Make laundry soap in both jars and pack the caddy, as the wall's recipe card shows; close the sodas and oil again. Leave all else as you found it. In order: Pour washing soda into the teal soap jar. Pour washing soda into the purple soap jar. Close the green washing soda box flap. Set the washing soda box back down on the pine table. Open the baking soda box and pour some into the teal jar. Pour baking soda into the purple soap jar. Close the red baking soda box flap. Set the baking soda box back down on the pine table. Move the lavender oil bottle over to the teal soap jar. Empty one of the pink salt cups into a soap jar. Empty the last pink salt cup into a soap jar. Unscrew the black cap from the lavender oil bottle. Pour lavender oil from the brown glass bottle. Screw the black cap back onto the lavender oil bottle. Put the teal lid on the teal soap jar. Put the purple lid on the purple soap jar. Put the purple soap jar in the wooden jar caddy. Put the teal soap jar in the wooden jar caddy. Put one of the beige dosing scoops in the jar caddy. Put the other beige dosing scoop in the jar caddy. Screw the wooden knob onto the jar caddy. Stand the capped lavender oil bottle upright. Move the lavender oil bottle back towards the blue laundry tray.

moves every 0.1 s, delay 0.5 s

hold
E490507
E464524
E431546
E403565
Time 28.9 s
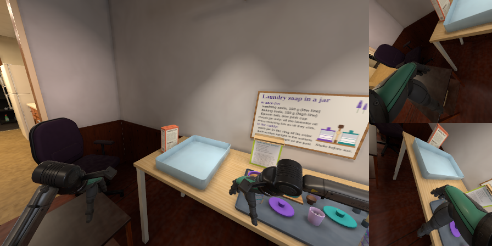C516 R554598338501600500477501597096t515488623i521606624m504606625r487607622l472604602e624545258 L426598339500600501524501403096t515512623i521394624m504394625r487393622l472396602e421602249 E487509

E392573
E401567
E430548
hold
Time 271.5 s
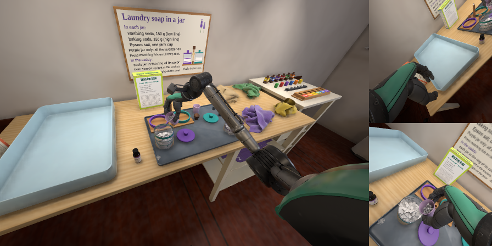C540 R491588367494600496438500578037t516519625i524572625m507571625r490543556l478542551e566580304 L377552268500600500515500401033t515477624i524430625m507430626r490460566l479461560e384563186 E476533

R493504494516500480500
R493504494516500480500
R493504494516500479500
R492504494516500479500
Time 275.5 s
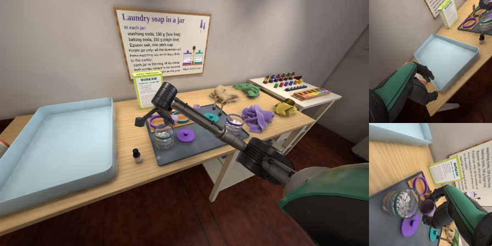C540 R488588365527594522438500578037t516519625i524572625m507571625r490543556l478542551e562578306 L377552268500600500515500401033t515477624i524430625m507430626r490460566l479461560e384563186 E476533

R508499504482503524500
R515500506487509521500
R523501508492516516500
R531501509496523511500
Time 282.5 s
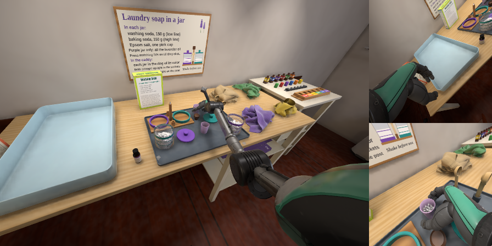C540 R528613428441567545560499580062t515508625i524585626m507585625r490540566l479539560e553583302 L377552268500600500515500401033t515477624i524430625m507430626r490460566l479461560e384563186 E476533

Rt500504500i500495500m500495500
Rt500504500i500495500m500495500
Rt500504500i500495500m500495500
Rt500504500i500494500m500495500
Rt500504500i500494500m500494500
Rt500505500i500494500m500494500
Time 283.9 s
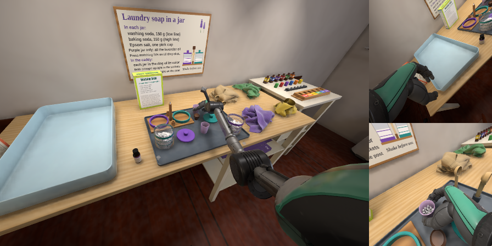C540 R528613428441567545560499580039t515517624i524571625m506570626r490540566l479539560e553583302 L377552268500600500515500401033t515477624i524430625m507430626r490460566l479461560e384563186 E476533

hold
Rr500500497l500500498
R500497500
R500491500
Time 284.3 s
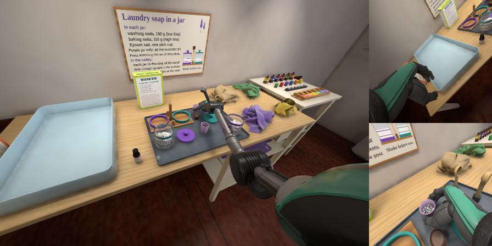C540 R528613428441567544560499580037t515519624i523571626m506570625r490540562l479539556e553583302 L377552268500600500515500401033t515477624i524430625m507430626r490460566l479461560e384563186 E476533

R501482500r500501498l500501498
R501473500
R504465498500499500500
R509459495500497499500t500512498r499501499l500501499e514495503
R516456491499494498500
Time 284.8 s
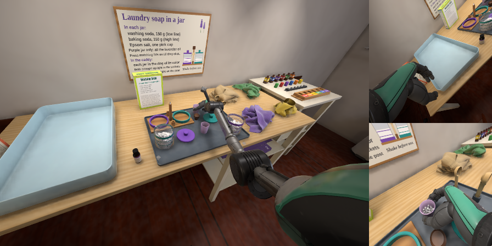C540 R528612428441567544560499580037t515519624i523571626m506570625r490540558l479540553e553583302 L377552268500600500515500401033t515477624i524430625m507430626r490460566l479461560e384563186 E476533

R523454487499491498500
R529458482499488497500r500502499
R535466479499486496500
R541478476499485495500
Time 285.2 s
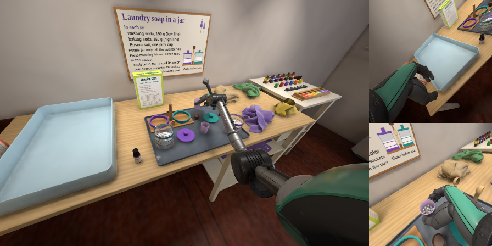C540 R530598427440568543558499581037t515519624i523571626m506570625r490541557l479541551e556582303 L377552268500600500515500401033t515477624i524430625m507430626r490460566l479461560e384563186 E476533

R546488473499483495500
R549496471498481495500
R550499470498481494500
R550501470498481494500
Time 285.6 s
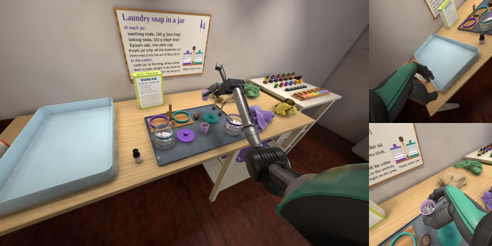C540 R541581420438571533545498589037t514519624i523571626m506570625r490543556l478542551e568580303 L377552268500600500515500401033t515477624i524430625m507430626r490460566l479461560e384563186 E476533

R549504470498481494500
R546509472499482495500
R543517474499484495500
R535519479499487496500
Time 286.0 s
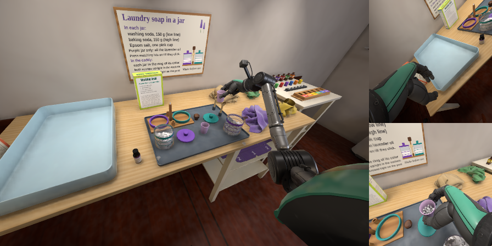C540 R561578407438577515520497598037t514519624i523571626m506570625r490543556l478542551e582577299 L377552268500600500515500401033t515477624i524430625m507430626r490460566l479461560e384563186 E476533

R524514486499491497500
R513509492499495498500
R505504497499498499500
hold
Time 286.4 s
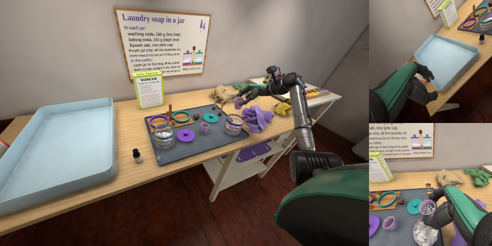C540 R581582394443582498494498600037t514519624i523571626m506570625r490543556l478542551e592573295 L377552268500600500515500401033t515477624i524430625m507430626r490460566l479461560e384563186 E476533

hold
hold
hold
hold
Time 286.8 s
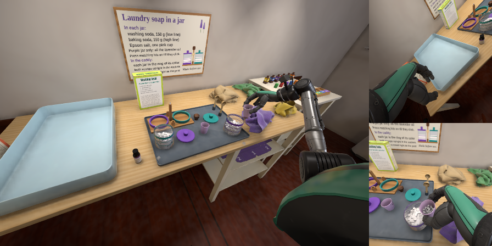C540 R589587389446584492485500599037t514519624i523571626m506570625r490543556l478542551e595571294 L377552268500600500515500401033t515477624i524430625m507430626r490460566l479461560e384563186 E476533

hold
hold
hold
hold
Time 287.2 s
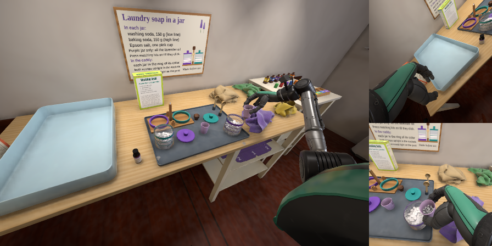C540 R588587389446584492485500599037t514519624i523571626m506570625r490543556l478542551e595571294 L377552268500600500515500401033t515477624i524430625m507430626r490460566l479461560e384563186 E476533

hold
hold
hold
R500499499500500499500
R499499499501500494500
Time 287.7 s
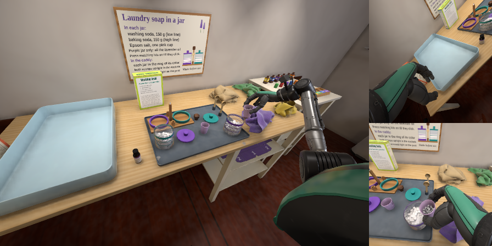C540 R588587389446584492485500599037t514519624i523571626m506570625r490543556l478542551e595571294 L377552268500600500515500401033t515477624i524430625m507430626r490460566l479461560e384563186 E476533

R498500499502500488500
R496500499503500482500
R495500499504500477500
R495501499504500475500
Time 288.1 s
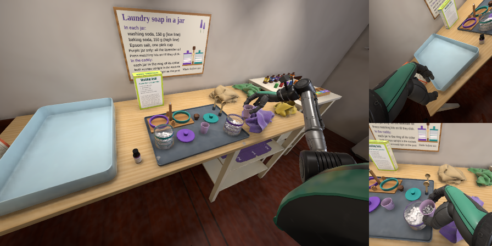C540 R588586389447584492485500599037t514519624i523571626m506570625r490543556l478542551e595571294 L377552268500600500515500401033t515477624i524430625m507430626r490460566l479461560e384563186 E476533

R495502499504500474500
R494502498504500474500
R493502498504500475500
R492502498504499475500
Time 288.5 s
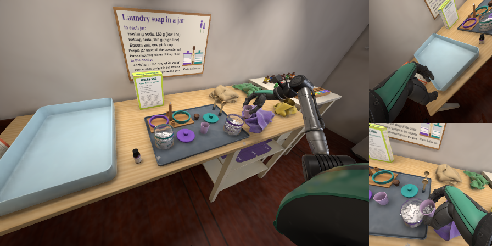C540 R588587389470595495485500599037t514519624i523571626m506570625r490543556l478542551e597573291 L377552268500600500515500401033t515477624i524430625m507430626r490460566l479461560e384563186 E476533

R492503499504499474500
R491503499504500474500
R491503499504500475500
R491504498504500475500
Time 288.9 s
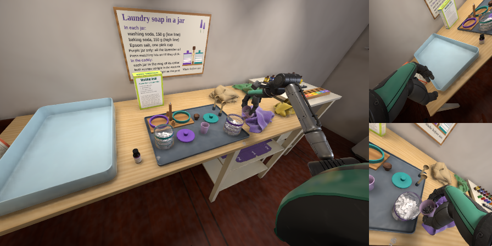C540 R587588389508600501485500599037t514519624i523571626m506570625r490543556l478542551e600572288 L377552268500600500515500401033t515477624i524430625m507430626r490460566l479461560e384563186 E476533

R491504498504500474500
R491504499504500474500
R491504499504500474500
R491504498504500474500
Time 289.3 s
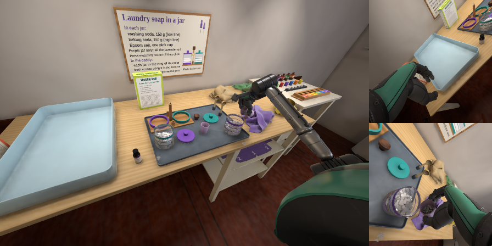C540 R584589388546589507484501599037t514519624i523571626m506570625r490543556l478542551e601570288 L377552268500600500515500401033t515477624i524430625m507430626r490460566l479461560e384563186 E476533

R490503498504500475500
R491503499504500475500
R492504499504500474500
R492504498504500474500
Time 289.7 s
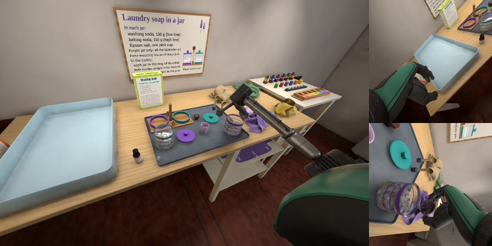C540 R582590388576564511485501599037t514519624i523571626m506570625r490543556l478542551e598571291 L377552268500600500515500401033t515477624i524430625m507430626r490460566l479461560e384563186 E476533

R492504499504500476500
R494503499503500481500
R496502499502499487500
R499501499501500494500
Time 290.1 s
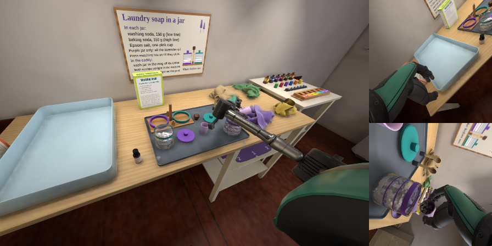C540 R579591388594530514485501599037t514519624i523571626m506570625r490543556l478542551e592574294 L377552268500600500515500401033t515477624i524430625m507430626r490460566l479461560e384563186 E476533

R500500500500500498500
hold
hold
hold
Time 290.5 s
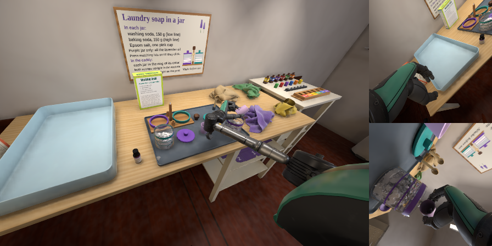C540 R576591387599501515485501599037t514519624i523571626m506570625r490543556l478542551e588576295 L377552268500600500515500401033t515477624i524430625m507430626r490460566l479461560e384563186 E476533

hold
hold
hold
hold
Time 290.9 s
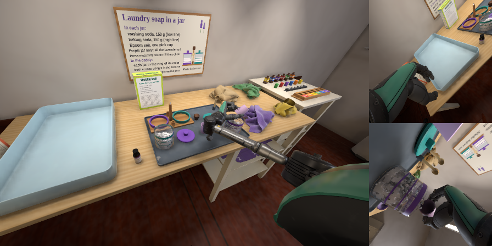C540 R576591387599499515485501599037t514519624i523571626m506570625r490543556l478542551e588577295 L377552268500600500515500401033t515477624i524430625m507430626r490460566l479461560e384563186 E476533

hold
hold
R502499500499500505500
R504497500498500512500
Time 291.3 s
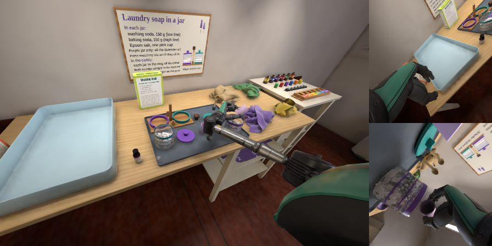C540 R576591387599499515485501599037t514519624i523571626m506570625r490543556l478542551e588577295 L377552268500600500515500401033t515477624i524430625m507430626r490460566l479461560e384563186 E476533

R506495501497500520500
R509495501496501527500
R511494501495501531500
R512494502495500533500
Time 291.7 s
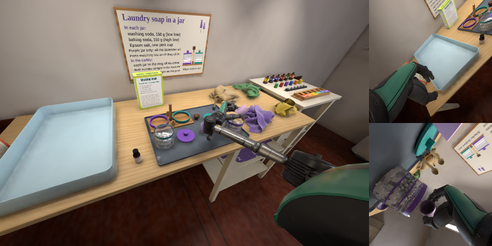C540 R576591387599502515485501599037t514519624i523571626m506570625r490543556l478542551e588576295 L377552268500600500515500401033t515477624i524430625m507430626r490460566l479461560e384563186 E476533

R512493502495500533500e518488493
R512494502495500533500
R512494502495500534500
R512494502495500534500
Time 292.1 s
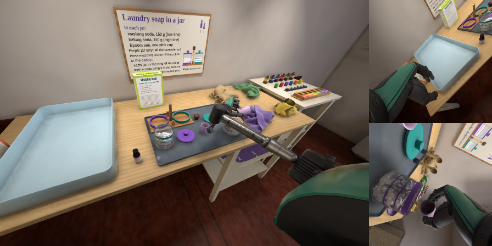C540 R579591388591539513485501599037t514519624i523571626m506570625r490543556l478542551e593574293 L377552268500600500515500401033t515477624i524430625m507430626r490460566l479461560e384563186 E476533

R512494501495500534500
R511495501495500534500
R511496502495500533500
R510496502495500533500
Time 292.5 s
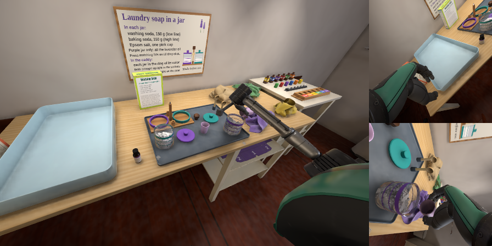C540 R583589388561579509485501599037t514519624i523571626m506570625r490543556l478542551e600569290 L377552268500600500515500401033t515477624i524430625m507430626r490460566l479461560e384563186 E476533

R508497501495500533500
R507497501495500533500
R504497502495501532500
R500495504496502529500
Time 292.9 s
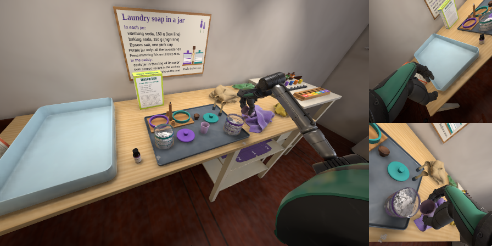C540 R587588389515599502484500599037t514519624i523571626m506570625r490543556l478542551e601570288 L377552268500600500515500401033t515477624i524430625m507430626r490460566l479461560e384563186 E476533

R489489510498505522500
R476483516499509516500
R465482522500514510500
R457485526501517507500
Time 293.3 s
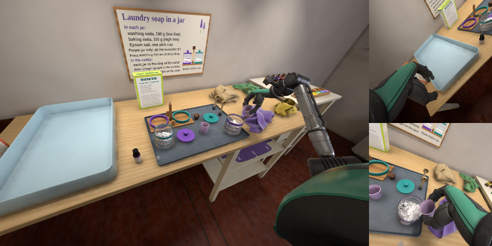C540 R588586389466594495485500599037t514519624i523571626m506570625r490543556l478542551e598572291 L377552268500600500515500401033t515477624i524430625m507430626r490460566l479461560e384563186 E476533

R453491528502518506500
R451497529502518505500
R450499530502519506500
R450501530502519506500
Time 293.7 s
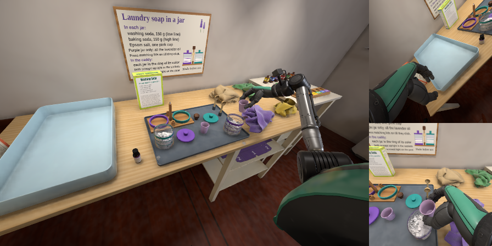C540 R578580396442581500498499600037t514519624i523571626m506570625r490543556l478542551e592573295 L377552268500600500515500401033t515477624i524430625m507430626r490460566l479461560e384563186 E476533

R452507528502518505500
R456514526502516505500
R463527522501514505500
R469540518501512504500
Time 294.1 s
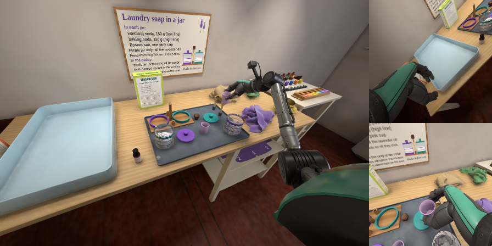C540 R557578410437576518525497597037t514519624i523571626m506570625r490543556l478542551e582577299 L377552268500600500515500401033t515477624i524430625m507430626r490460566l479461560e384563186 E476533

R474548515501510502500
R479550513501509502500
R486546508501506501500
R493541504500503501500
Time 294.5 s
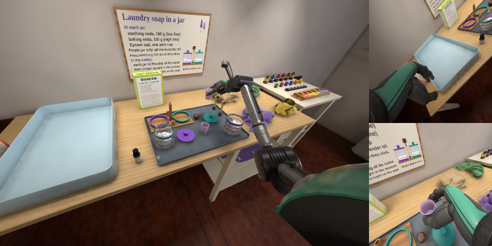C540 R538583422438570535547498588037t514519624i523571626m506570625r490543556l478542551e567579303 L377552268500600500515500401033t515477624i524430625m507430626r490460566l479461560e384563186 E476533

R498531501
R500521500500501500500
R501512499
R501506499
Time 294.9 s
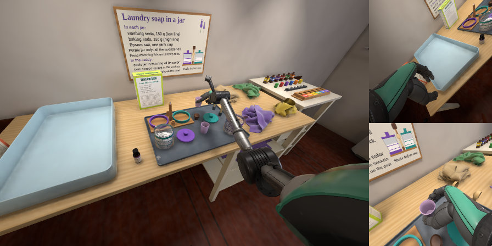C540 R528603428440567543558499582037t514519624i523571626m506570625r490543556l478542551e557582303 L377552268500600500515500401033t515477624i524430625m507430626r490460566l479461560e384563186 E476533

R501503500
hold
hold
hold
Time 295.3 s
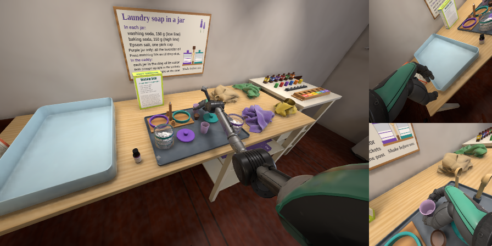C540 R528613428440567544559499581037t514519624i523571626m506570625r490543556l478542551e555583302 L377552268500600500515500401033t515477624i524430625m507430626r490460566l479461560e384563186 E476533

Rt500507499i500496499m500497499
Rt499500500i499500500m500500501
Rt500499500i500501500m500501500
Rt500499500i500502500m500502500
Rt500498500i500502500m500502499
Rt500497500i500503500m500503500
Rt500493500i500509500m500510500r500499504l500499503
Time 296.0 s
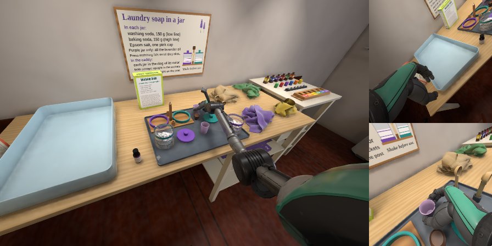C540 R528613428440567544559499581038t515518624i524571626m506571626r490543556l478542551e555583303 L377552268500600500515500401033t515477624i524430625m507430626r490460566l479461560e384563186 E476533

Ri500509500m500510500r500499503
Rr500498506l501498506
Rt500499500r500499504l500499503
hold
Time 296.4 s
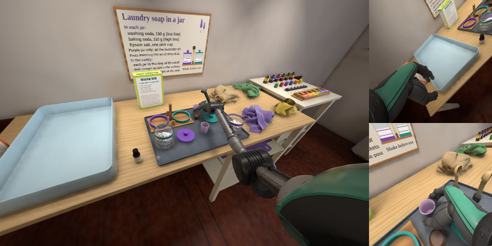C540 R528614428440567544559499581043t515516624i523574626m506573625r490543556l478542551e555583302 L377552268500600500515500401033t515477624i524430625m507430626r490460566l479461560e384563186 E476533

Rr500500502l500500502
R501498499r500500502
R503495498r500500502
R506490495r500500502l501500502
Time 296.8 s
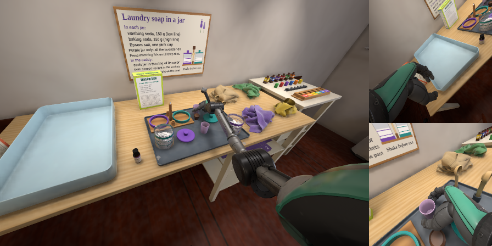C540 R528614428440567544559499581058t515510624i523583626m507583625r490541562l478540556e555583303 L377552268500600500515500401033t515477624i524430625m507430626r490460566l479461560e384563186 E476533

R509484493
R512480492
R512479491r500499501
R510482492
R507487495
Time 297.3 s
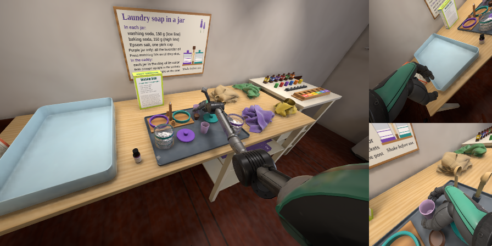C540 R529612427440567544559499581058t515510624i523583626m507583625r490541564l478540558e556584301 L377552268500600500515500401033t515477624i524430625m507430626r490460566l479461560e384563186 E476533

R504494497
hold
R500499500
hold
